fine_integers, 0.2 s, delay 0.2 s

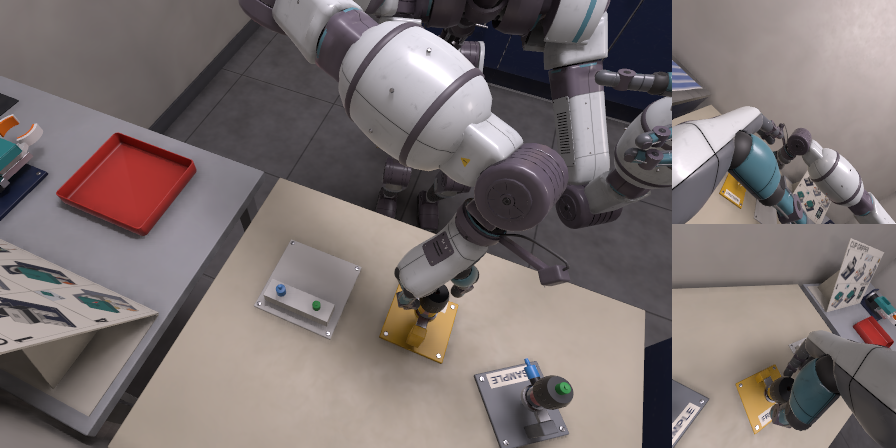R 839 -97 136, -6 27 -96, 30 -91 -27, 31, tips 21 23 153, 21 95 155, 9 55 89. L 628 113 362, 8 -100 -5, -99 -8 -6, 119, tips 21 13 152, 30 -130 154, 6 -130 154. Camera 1098 -239 744, -52 -5 -85, -12 99 2
83938,-9666,13645,-28301,-4519,286,3126,2106,2311,15317,2130,9485,15468,859,5469,8862,62812,11348,36218,12788,-12575,12888,11900,2136,1349,15194,2994,-12956,15361,579,-13006,15449

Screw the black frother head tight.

84197,-9642,13647,-23723,-16469,1812,3049,2074,2273,15320,2127,9389,15469,852,5401,9184,62903,11272,36185,12793,-12579,12879,11900,2134,1349,15194,2994,-12955,15362,579,-13006,15449
